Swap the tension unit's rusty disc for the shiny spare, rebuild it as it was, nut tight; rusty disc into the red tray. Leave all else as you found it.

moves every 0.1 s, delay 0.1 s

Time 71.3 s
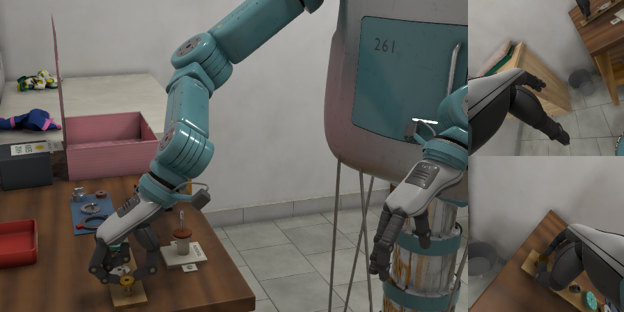C519 R459621446502600493405500469009t518529607i518562609m506544563e485552527 L560603436500600500575500566096t515512623i521394624m504394625e647578435

R500500500
R500501500
R500502500
R500503500
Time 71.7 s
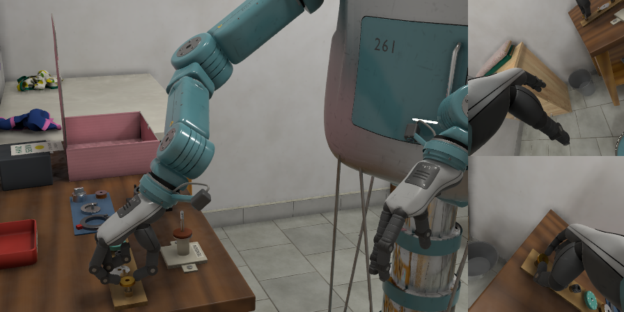C519 R459621446502600493405500469009t518529607i518562609m506544563e485552527 L560603436500600500575500566096t515512623i521394624m504394625e647578435

R500504500
R501505500
hold
hold
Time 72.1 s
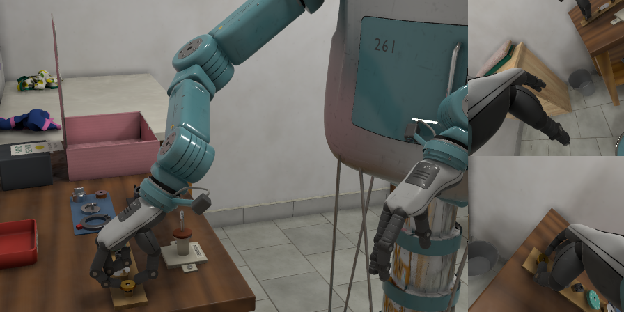C519 R459623446502600493405500469009t518529607i518562609m506544563e486553527 L560603436500600500575500566096t515512623i521394624m504394625e647578435

hold
R499502500
R499503500t499504498i501494497
R500503500t500501499i501498499
Rt500499500i500501500
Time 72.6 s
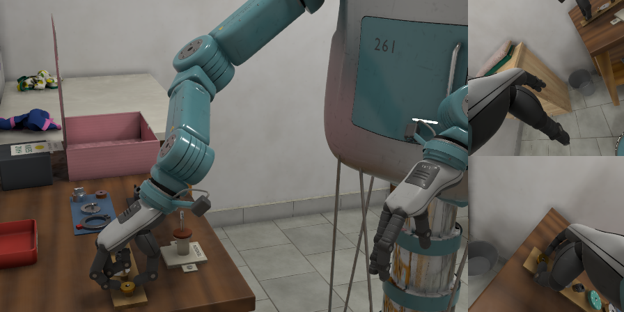C519 R459624446502600493405500469009t518529607i518562609m506544563e486553527 L560603436500600500575500566096t515512623i521394624m504394625e647578435

Rt500498500
Rt500497500i499502500
Rt499494500i499507500m500499504
Rt499496499i499507499m500500506
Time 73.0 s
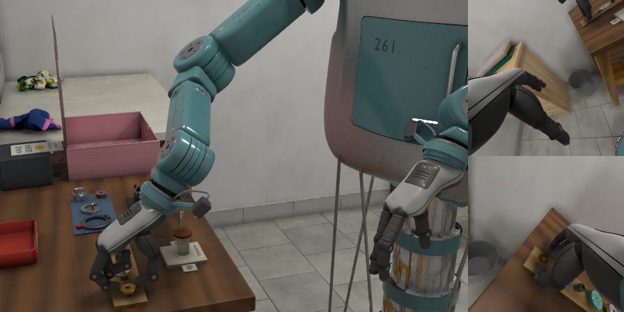C519 R459624446502600493405500469012t518527607i517564609m506544563e486553527 L560603436500600500575500566096t515512623i521394624m504394625e647578435

Rm500500506
Rm500500506
Rm500500505
R500496500
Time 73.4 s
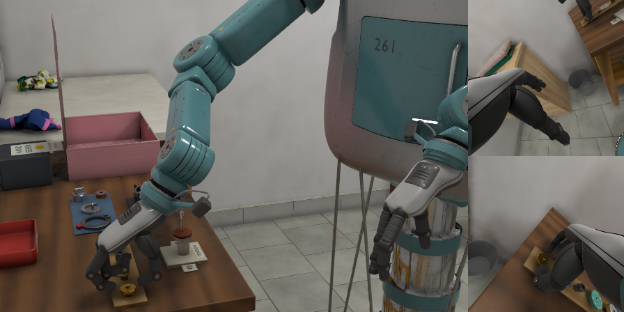C519 R459624446502600493405500469019t517523606i517570608m506544571e486553527 L560603436500600500575500566096t515512623i521394624m504394625e647578435

R500491500m500500502
R500485500
R500482500
R500483500
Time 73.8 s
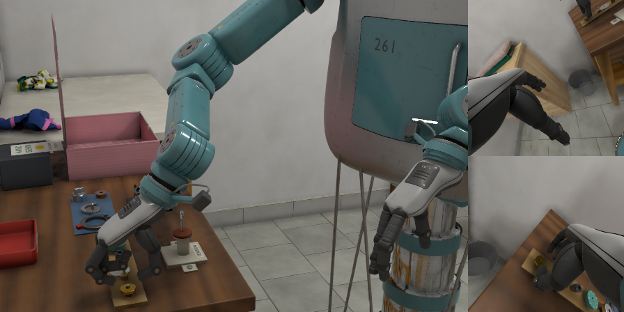C519 R459619446502600493405500469019t517523606i517570608m506544574e484551528 L560603436500600500575500566096t515512623i521394624m504394625e647578435

R500487500501500500500
hold
R500498500
hold
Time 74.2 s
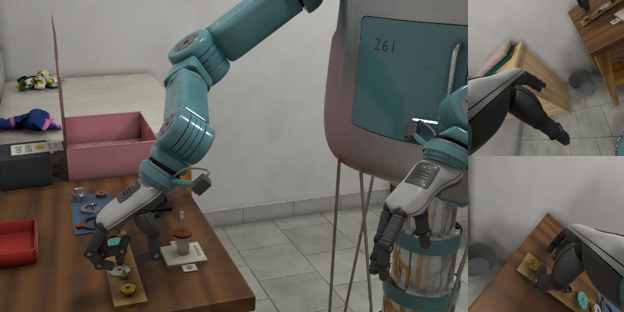C519 R459615446502600494405500469019t517523606i517570608m506544574e483550529 L560603436500600500575500566096t515512623i521394624m504394625e647578435

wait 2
Rt501498505i500503506m500500505
Rt501489514i501514515m499505523
Rt502476517i504527516m499528544
Rt498469512i504527510m500552544
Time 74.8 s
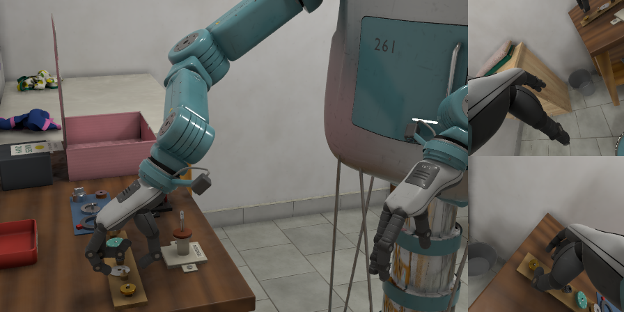C519 R459615446502600494405500469039t518513619i517585623m505548598e483550529 L560603436500600500575500566096t515512623i521394624m504394625e647578435

Rt498475504i506520502m501552528
Rt498487499m502539508
Rt499495498m501519500
Rt499498499
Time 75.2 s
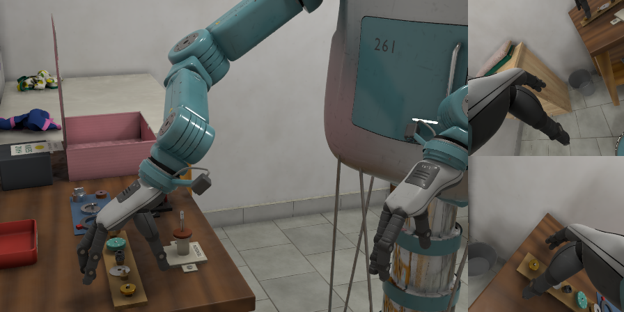C519 R459615446502600494405500469096t516489623i523605624m506603625e483550529 L560603436500600500575500566096t515512623i521394624m504394625e647578435

Rm500503500
R500498500t499510502i501496501m500495500
R500492500t500516502i501491501m500489500e495494501
R501485502501500500500t500517501i500488500m500488500
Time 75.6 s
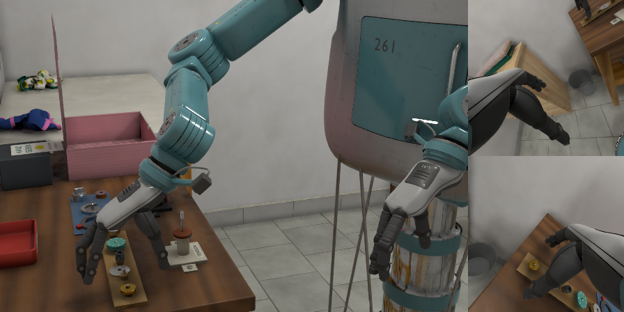C519 R459613446502600494405500469090t515496624i524601626m506601625e483549529 L560603436500600500575500566096t515512623i521394624m504394625e647578435

R504476508t500512500i500489500m500488500
R508470516502500500500t500511500i500489500m500488500
R515469527t500513500i500488500m500488500
R522474537502500501500t500508500i500488500m500488500
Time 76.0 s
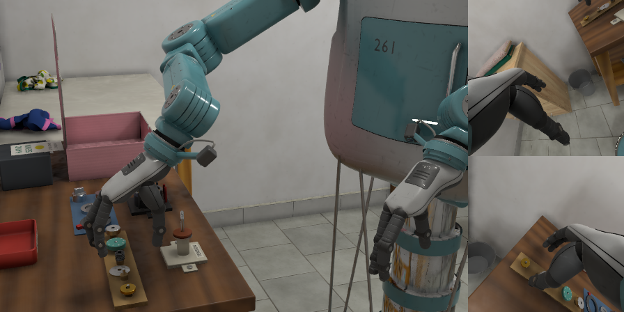C519 R463602452501600496405500469059t515512625i524586626m506586625e479545535 L560603436500600500575500566096t515512623i521394624m504394625e646578435

R526482545502500501500t500505500i500490500m500490500e494491537
R527490547503500500500t500503500i500495500m500495500
R527500546i500497500m500496500
R523509539502500500500i500498500m500498500
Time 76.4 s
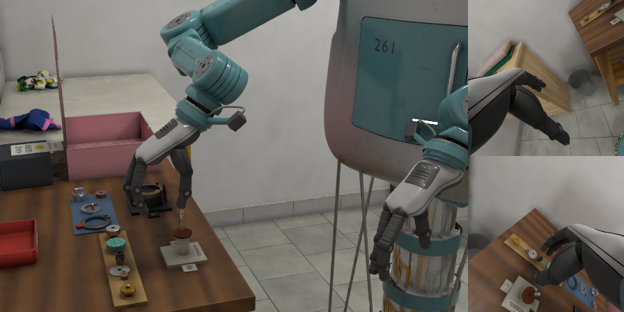C519 R474597471500600498405500469044t515517625i524577625m506577625e478543551 L560603436500600500575500566096t515512623i521394624m504394625e646578435

R515520525502500500500t500499500i500499500m500499500
R507527512t500500499
R503531504t500501500
R501529501t500501500e504508498
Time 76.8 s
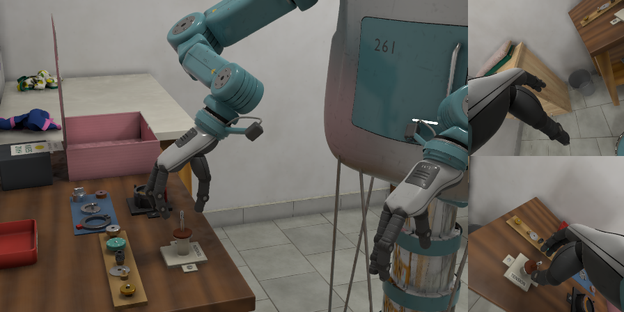C519 R478607479500600500405500469043t515518624i524576625m506576625e481546556 L560603436500600500575500566096t515512623i521394624m504394625e646578435

R500523500
R500515500t500503500i500496500m500496500
R500508500t500505500i500495500m500495500
R500503500i500495500m500495500
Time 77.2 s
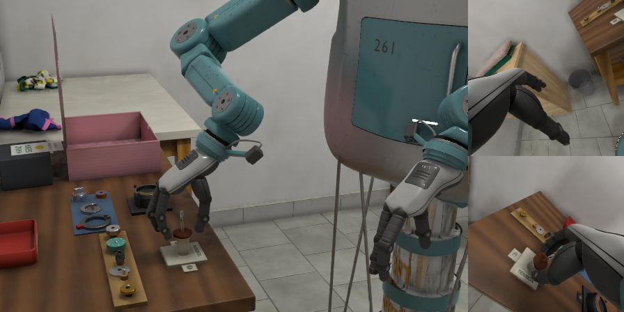C519 R478614479500600500405500469037t515520624i524573626m506573625e482548555 L560603436500600500575500566096t515512623i521394624m504394625e646578435

Rt500504500i500495500m500495500
Rt500504500i500495500m500495500
Rt500504500i500495500m500495500
Rt500501500i500494500m500495500
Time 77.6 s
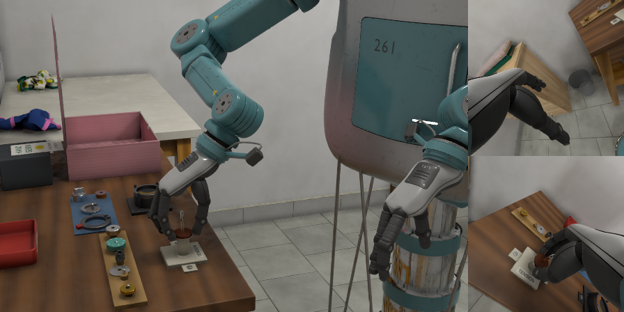C519 R478614479500600500405500469029t515524625i524568626m506568625e482548555 L560603436500600500575500566096t515512623i521394624m504394625e646578435

Rt500503499i500498499m500499499
Rt500508498i499497498m500497498
Rt501514497i499495498m500495498
Rm500495498
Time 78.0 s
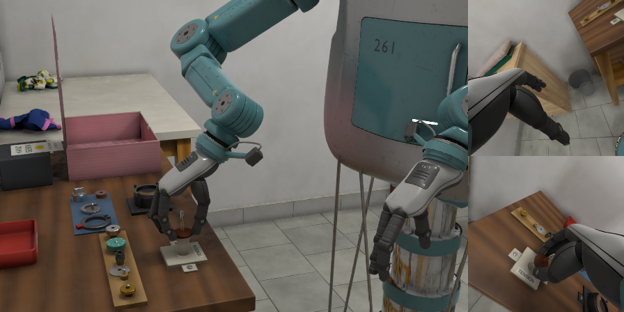C519 R478614479500600500405500469027t515525624i524567625m506567625e482548555 L560603436500600500575500566096t515512623i521394624m504394625e646578435

R500498500i499494499m500494498
R500493500i499493499
R500487500t501509498i499495499m500495498
R500483500t501508498m500496499
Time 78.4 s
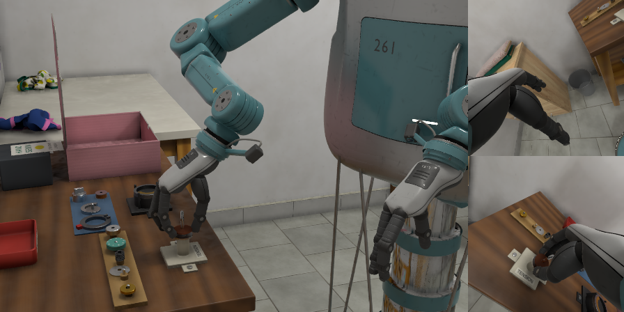C519 R478612479500600500405500469026t515526624i524566625m507567625e481547556 L560603436500600500575500566096t515512623i521394624m504394625e646578435

R500481500
R500480500
R498480500500501500500
R493482500499503499500
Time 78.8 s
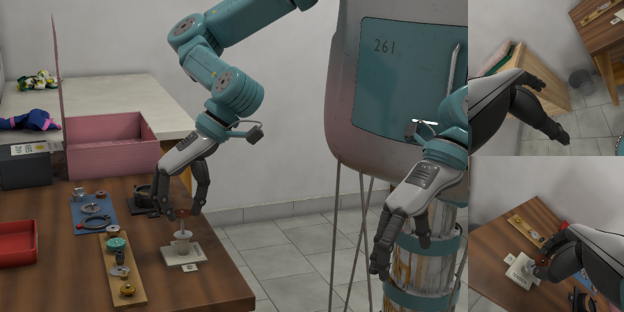C519 R478603479500600500405500470026t516525624i524566625m507567625e480545556 L560603436500600500575500566096t515512623i521394624m504394625e646578435

R486485501497507499500
R473489502495511499500e496489506
R460492502493513499500
R450495502492515499500
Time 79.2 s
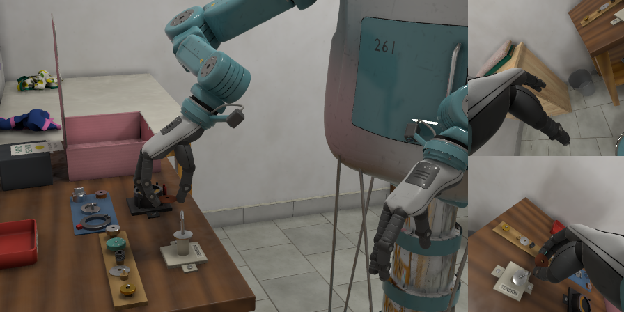C519 R467598479501600493401500483026t516525624i524566625m507567625e478541559 L560603436500600500575500566096t515512623i521394624m504394625e646578435

R445498503492517499500
R443500502491518500500
R443501502490518501500t500510498m500495498
R444503503490518502500t501512498i500494499m499494498
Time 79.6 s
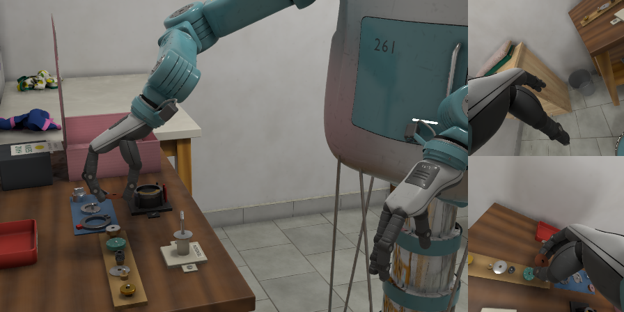C519 R443598479499598480400501509026t515525624i524566625m507567625e478540559 L560603436500600500575500566096t515512623i521394624m504394625e647578435

R445505503491519502500t501513497e498502488
R445508502491519503500e498503482
R445510501491519504500i499494498m500494498
R447513502492518504500
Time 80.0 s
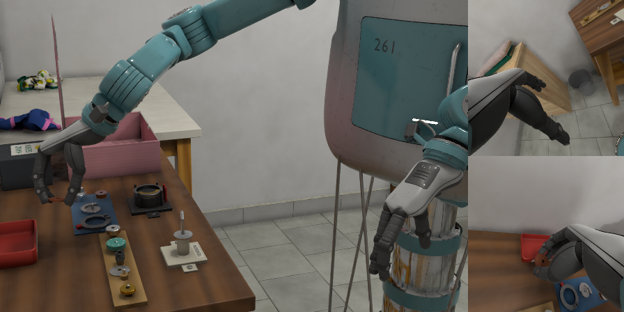C519 R419601480489594469407501536026t515526624i524566626m506567625e477541552 L560603436500600500575500566096t515512623i521394624m504394625e647578435

R452516502492517505500
R461520501493515505500
R473522500495513505500
R486520499496510504500
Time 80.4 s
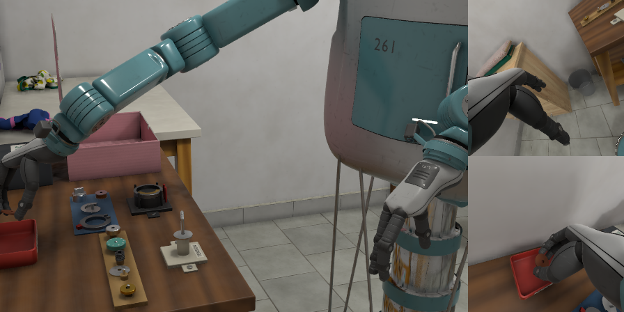C519 R402608481476590463417501556026t515526624i524566625m506567625e479545539 L560603436500600500575500566096t515512623i521394624m504394625e647578435

R496515499497507503500
R500508500t501511497
Rt501508498i499496499m500496498
hold
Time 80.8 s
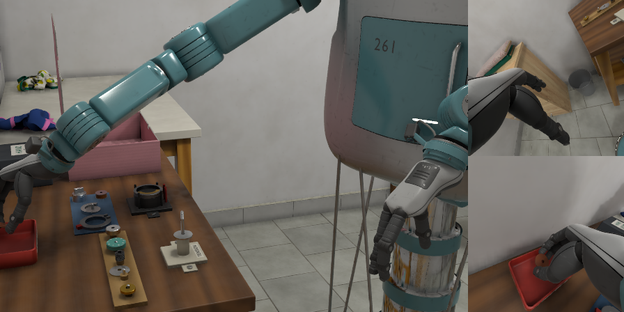C519 R400612481471588462421500561026t515525624i524566625m506567625e480547535 L560603436500600500575500566096t515512623i521394624m504394625e647578435

Rm500496499
hold
R500501499
R499505498
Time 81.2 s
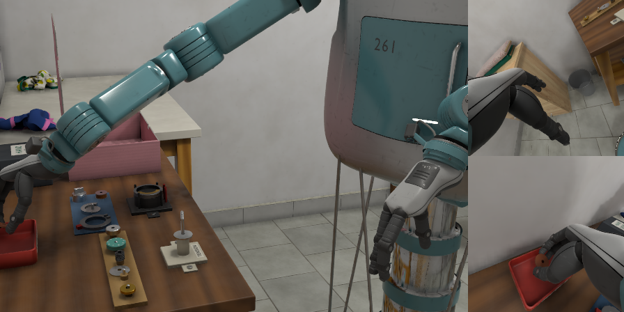C519 R400612480471588463420500561026t515525624i524566625m506567625e481547535 L560603436500600500575500566096t515512623i521394624m504394625e647578435

R498509496
R499515496
R499519498t500508498i499497499
R500519500t500503500i500498500m500498500
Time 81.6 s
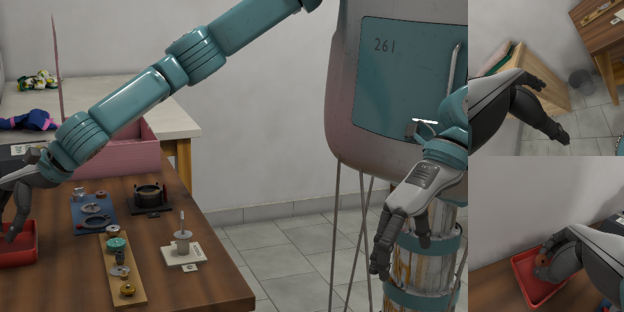C519 R400618479472588462420500560026t515525624i524566625m506567625e482549529 L560603436500600500575500566096t515512623i521394624m504394625e647578435

R500516500t500499500i501500500m500501500
R500511500t500499500i500501500
Rt500499500i500502500m500502500
Rt500498500i499503500m500503501
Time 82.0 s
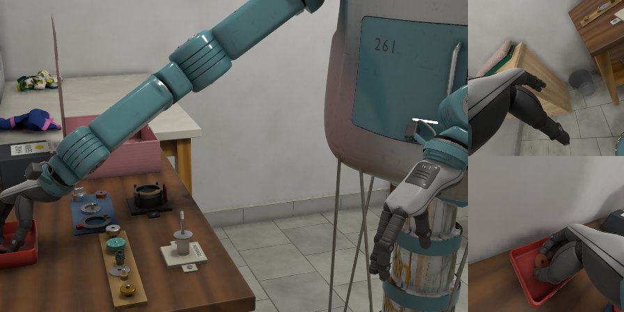C519 R400622479471588462420500561029t515523624i524567625m506567625e484550524 L561603436500600500575500566096t515512623i521394624m504394625e647578435

Rt500496500i500504500m500505501
Rm500507501
hold
Rt501500500i500501500m500507502
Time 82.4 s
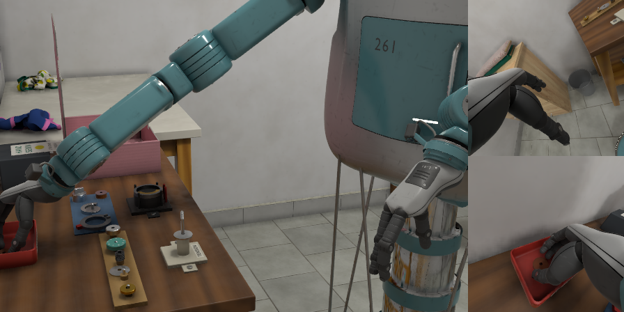C519 R400622479471588462420500560036t515520624i524571625m506570624e484550524 L561603436500600500575500566096t515512623i521394624m504394625e647578435

R500498501t500501500m499507502
R500492500
R500483500501499499500m499505501
R501475500501497499500i500501500m500499500e489491523
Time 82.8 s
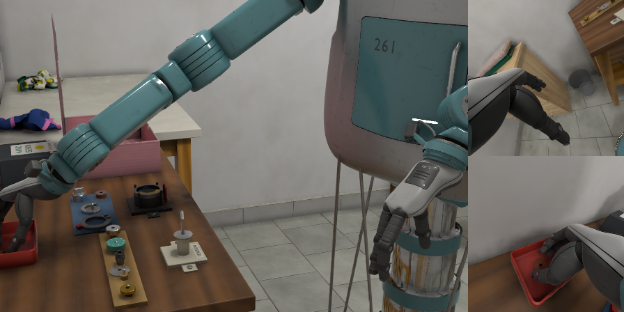C519 R400619479472589463420500560039t515520624i524572625m505577626e483549528 L560603436500600500575500566096t515512623i521394624m504394625e647578435

R509474497503492498500i500502500m501497499e488490528
R521479493506485496500
R529487490509480494500
R530494489511477494500
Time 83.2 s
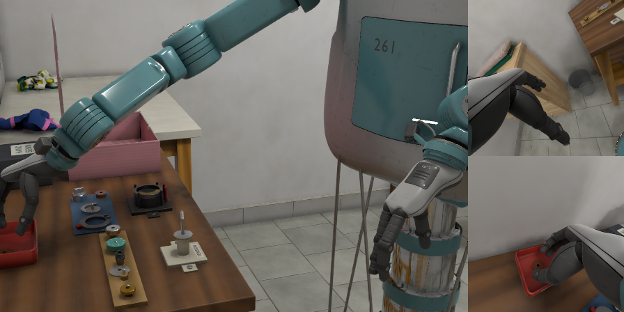C519 R408610477483593466410500544038t515520624i524573625m506574625e479545539 L560603436500600500575500566096t515512623i521394624m504394625e647578435

R525499490511478495500
R517500493509480497500
R509501496506487498500
R503500498
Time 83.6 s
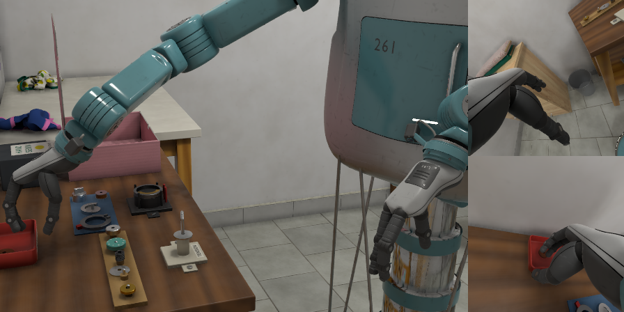C519 R416610474496597476402500518038t515520624i524574625m506574625e478544543 L560603436500600500575500566096t515512623i521394624m504394625e647578435

hold
R500500500500500500500
hold
Rt500498501i500503501m500498499
Rt500490502i498512502m499486492
Rt500479501i496522501m499473473
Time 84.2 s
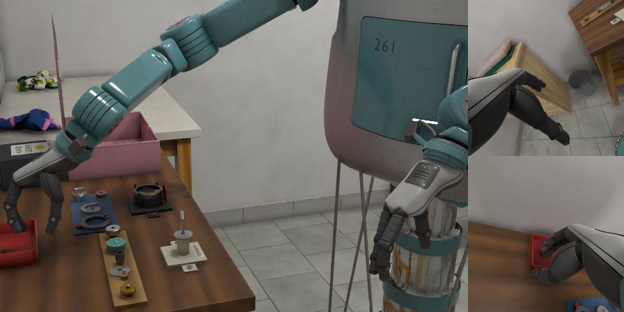C519 R416610474496597477401500517041t515517625i524578627m506570623e478544542 L560603436500600500575500566096t515512623i521394624m504394625e647578435

Rt500473498i494525498m499473462
Rt500477497i494520497m501486463
Ri495511497m501497478
Rm501499490
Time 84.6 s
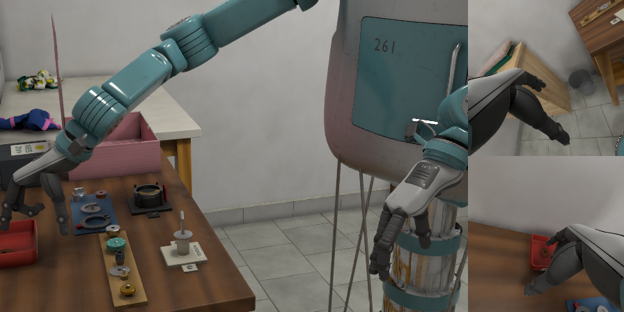C519 R416610474496597477401500517070t515490624i517604624m506545580e478544542 L560603436500600500575500566096t515512623i521394624m504394625e647578435

Rm500499494
hold
R501499500500499500500t500503501i499492502m500500497
R504494499501495500500t500508501i500486501
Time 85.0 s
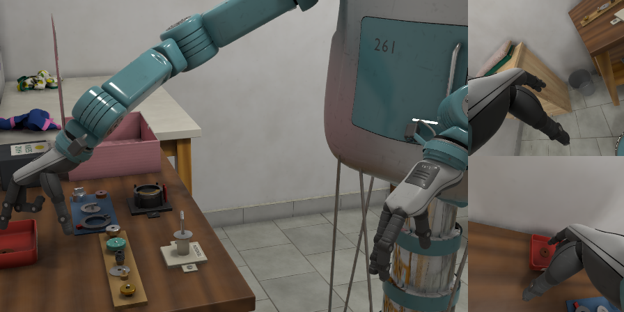C519 R416610474496597476401500517070t515489623i515604624m506544575e478544543 L560603436500600500575500566096t515512623i521394624m504394625e647578435

R510491497503490499500t500511501i500484498
R522490492504486499500t500512500i500489494
R533493489505482500500t500510497i500490486e497494512
R545498485505480500500t500510491i501489485e499496510
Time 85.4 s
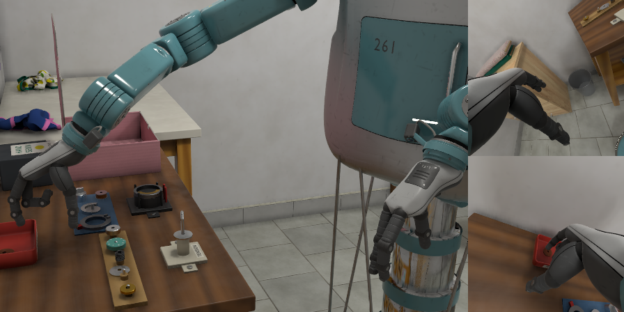C519 R425607471500598482400500497047t515503624i515585619m506544574e477542547 L560603436500600500575500566096t515512623i521394624m504394625e647578435

R551503484506479500500t501513483i501490489e501500506
R554511483506479501500t501510485i501497495e503506501
R550518484505480501500t500508492i499502499e504509497
R536525488504484501500t499502500i500497499m500500499
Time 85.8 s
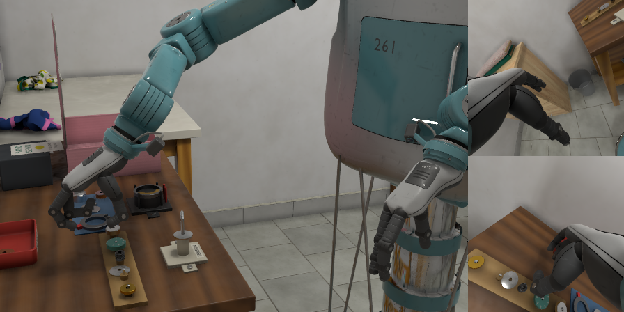C519 R447611465503599490405500468030t516516608i516577608m506544574e478543548 L560603436500600500575500566096t515512623i521394624m504394625e647578435

R521529493503488501500t500501499i500498500m500499500
R510527497502493500500t500499499i500499499m500499500
R503519498t500503497i500497499m500500499
R500510500t500500499i500499500m500501500
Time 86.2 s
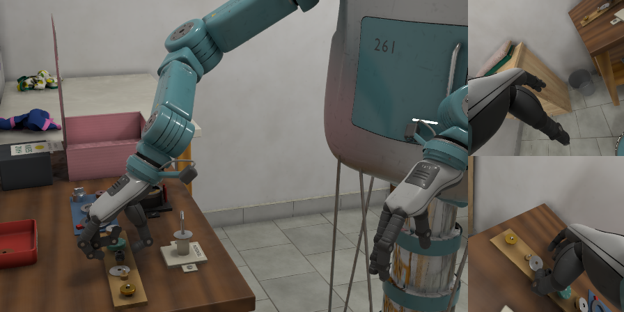C519 R453621463503600494410501457027t516517607i516575607m506543574e480548545 L560603436500600500575500566096t515512623i521394624m504394625e646578435

Rt500501499
Rt501501500i500501501m500500501
Rt500501500
Ri500501500
R500503499
R499507499499500501500
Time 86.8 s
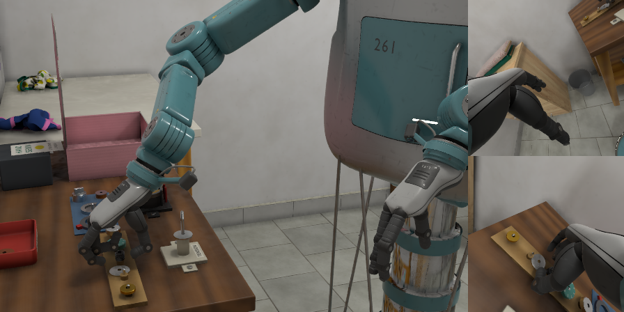C519 R453622463503600494410500457025t516519607i516575608m506544574e481548545 L560603436500600500575500566096t515512623i521394624m504394625e647578435

R500508499
R500507499
R500506499
R500505500t500503500i500497500
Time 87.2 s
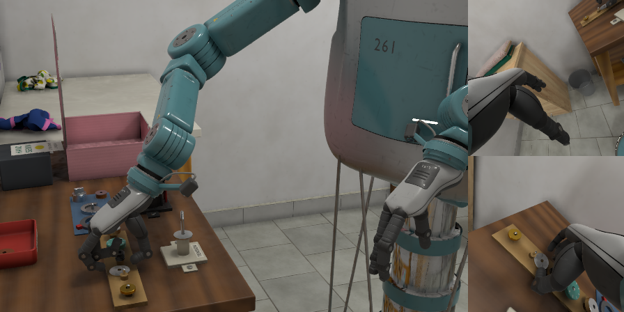C519 R453625462503600493410499457025t516519607i516575608m506544574e482550544 L560603436500600500575500566096t515512623i521394624m504394625e647578435

R500503500t501505500i501495500
hold
Ri501495500
Ri500495500
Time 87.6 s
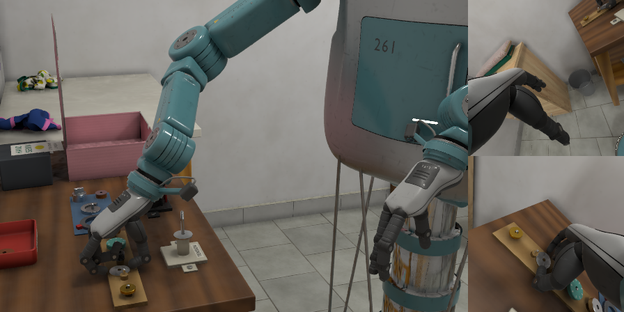C519 R452626462503600493410499457019t517523607i517570608m506544574e482550544 L560603436500600500575500566096t515512623i521394624m504394625e647578435

Rt500502500i500495500
Rt500503500i500495500
R500501500t500499500i500499500
R500501500t500501499i501498499m500500499
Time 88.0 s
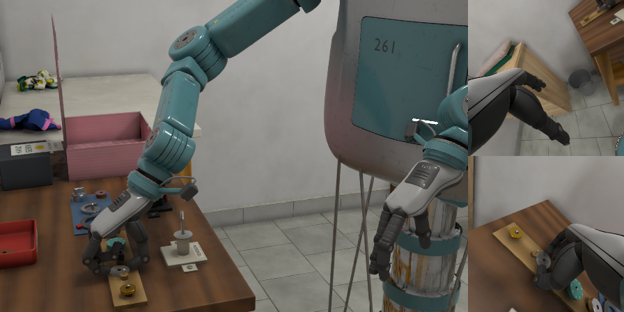C519 R452626462502600493410499457016t517524607i517566608m506543574e482550544 L560603436500600500575500566096t515512623i521394624m504394625e647578435

Rt500504498i501496498m500500497
Rt500505498i501495498
R500499500m500500497
R500493500m500500497
R500487500i501494497m500500497
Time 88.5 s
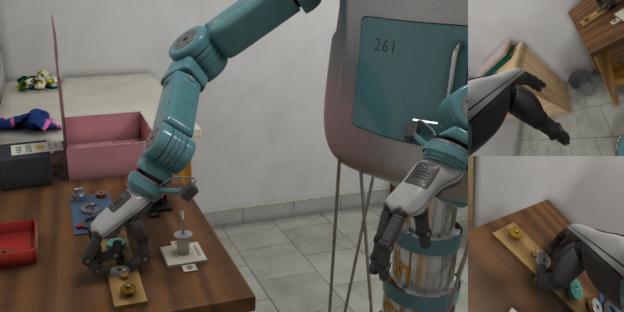C519 R453626462503600493410499457016t517525607i518567608m506544571e482550544 L560603436500600500575500566096t515512623i521394624m504394625e647578435

R500482500m500500497
R499480500e493489503
R500479499m500500497
R501478500
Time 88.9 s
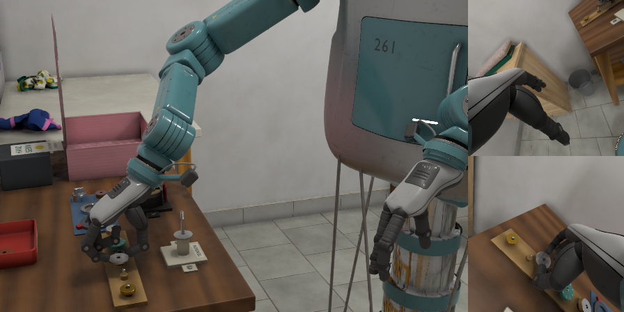C519 R452618462502600493410499457016t517525607i518567608m506544568e479546546 L560603436500600500575500566096t515512623i521394624m504394625e647578435

R504474503500502499500m500500497
R509469507500504500500
R521468515501504500500m500501498
R533472522501504499500
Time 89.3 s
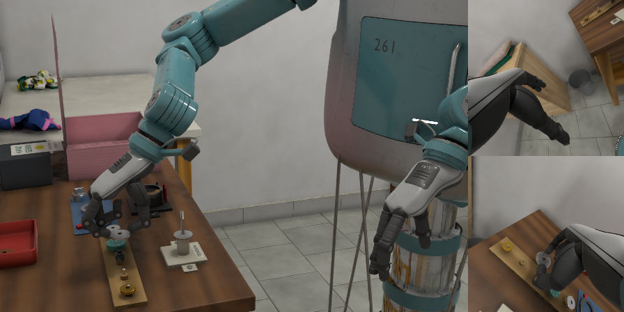C519 R455606464502600493408499460016t517525607i518567608m506544565e478542551 L560603436500600500575500566096t515512623i521394624m504394625e647578435

R541482527500505499500e501494521
R542492528500505500500e503498518
R536503524501504500500
R527511518501504499500
